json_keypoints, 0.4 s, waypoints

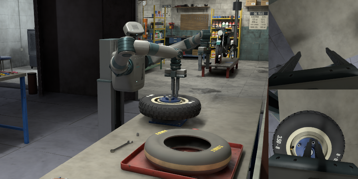R 501 -310 913, 0 0 -100, 100 -6 0, 12. L 554 259 1015, 0 -1 -100, -24 -97 1, 114. Base. Camera 1076 -2226 1354, -40 89 -20, 91 41 0
{"right": {"points": [500.6, -310.7, 1032.7, 484.8, -309.5, 912.6, 517.0, -311.3, 912.7]}, "left": {"points": [553.8, 259.9, 1134.6, 537.2, 194.1, 1015.1, 569.9, 323.8, 1014.0]}, "base": [0.0, 0.0, 0.000]}

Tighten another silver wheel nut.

{"right": {"points": [500.8, -310.6, 1032.7, 477.4, -309.0, 912.7, 524.5, -311.9, 912.8]}, "left": {"points": [553.9, 259.4, 1134.6, 537.2, 193.7, 1015.1, 569.9, 323.4, 1014.1]}, "base": [0.0, 0.4, 0.000]}
